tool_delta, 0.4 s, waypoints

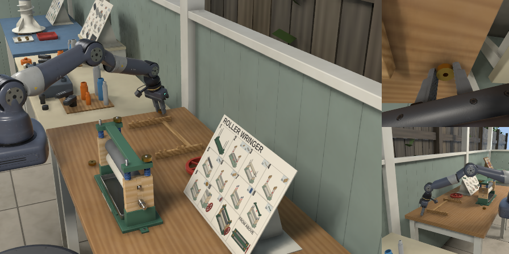R -146 874 2168, 19 96 21, -75 0 66, 28. Base. Camera 898, 0 41 91, 100 1 0

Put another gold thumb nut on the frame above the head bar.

R528525428489500461472 B500500500
